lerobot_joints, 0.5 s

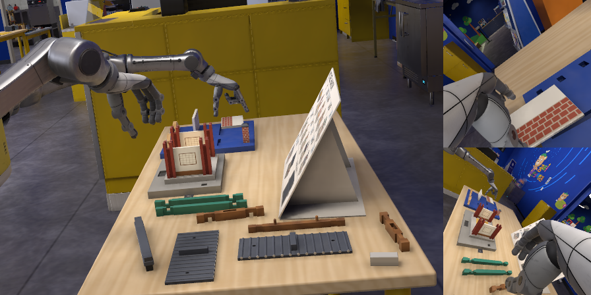R joints 43 88 -12 119 116 -60 -9, 556 -308 240, 16 23 -96, 55 79 28, 40, tips 14 23 134, 25 79 135, 6 79 136, -11 80 131. L joints 67 73 -67 59 96 -46 -2, 770 618 40, 5 -1 -100, -100 4 -5, 66, tips 9 5 134, 16 -108 136, 7 -47 80, -11 -44 71. Torso joints 526. Base. Camera 724 -1599 536, 0 96 -27, 99 -3 -11
{"right_j1.pos": 43.0, "right_j2.pos": 88.5, "right_j3.pos": -12.0, "right_j4.pos": 119.3, "right_j5.pos": 115.7, "right_j6.pos": -60.4, "right_j7.pos": -9.2, "right_grip.pos": 38, "right_thumb_x.pos": 14.0, "right_thumb_y.pos": 22.7, "right_thumb_z.pos": 134.0, "right_index_x.pos": 24.7, "right_index_y.pos": 78.9, "right_index_z.pos": 135.1, "right_middle_x.pos": 6.5, "right_middle_y.pos": 78.6, "right_middle_z.pos": 135.5, "right_ring_x.pos": -11.3, "right_ring_y.pos": 79.6, "right_ring_z.pos": 131.4, "left_j1.pos": 67.5, "left_j2.pos": 72.7, "left_j3.pos": -67.4, "left_j4.pos": 59.1, "left_j5.pos": 96.3, "left_j6.pos": -46.2, "left_j7.pos": -2.4, "left_grip.pos": 64, "left_thumb_x.pos": 9.4, "left_thumb_y.pos": 5.3, "left_thumb_z.pos": 134.1, "left_index_x.pos": 16.3, "left_index_y.pos": -107.9, "left_index_z.pos": 135.6, "left_middle_x.pos": 6.9, "left_middle_y.pos": -47.0, "left_middle_z.pos": 80.3, "left_ring_x.pos": -11.1, "left_ring_y.pos": -43.6, "left_ring_z.pos": 71.4, "t1.pos": 525.9, "forward.pos": 0.0, "left.pos": 0.0, "turn_left.pos": 0.0}

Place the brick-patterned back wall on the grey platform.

{"right_j1.pos": 42.9, "right_j2.pos": 88.5, "right_j3.pos": -12.0, "right_j4.pos": 119.3, "right_j5.pos": 115.8, "right_j6.pos": -60.4, "right_j7.pos": -9.2, "right_grip.pos": 38, "right_thumb_x.pos": 14.1, "right_thumb_y.pos": 23.1, "right_thumb_z.pos": 134.6, "right_index_x.pos": 24.8, "right_index_y.pos": 79.1, "right_index_z.pos": 135.1, "right_middle_x.pos": 6.5, "right_middle_y.pos": 79.1, "right_middle_z.pos": 135.6, "right_ring_x.pos": -11.3, "right_ring_y.pos": 79.8, "right_ring_z.pos": 131.4, "left_j1.pos": 64.8, "left_j2.pos": 71.5, "left_j3.pos": -67.1, "left_j4.pos": 58.8, "left_j5.pos": 95.7, "left_j6.pos": -43.6, "left_j7.pos": -2.4, "left_grip.pos": 64, "left_thumb_x.pos": 9.7, "left_thumb_y.pos": 4.5, "left_thumb_z.pos": 134.1, "left_index_x.pos": 16.3, "left_index_y.pos": -107.9, "left_index_z.pos": 135.9, "left_middle_x.pos": 6.8, "left_middle_y.pos": -46.9, "left_middle_z.pos": 79.6, "left_ring_x.pos": -11.1, "left_ring_y.pos": -44.1, "left_ring_z.pos": 71.2, "t1.pos": 526.0, "forward.pos": -0.2, "left.pos": -0.1, "turn_left.pos": 0.0}
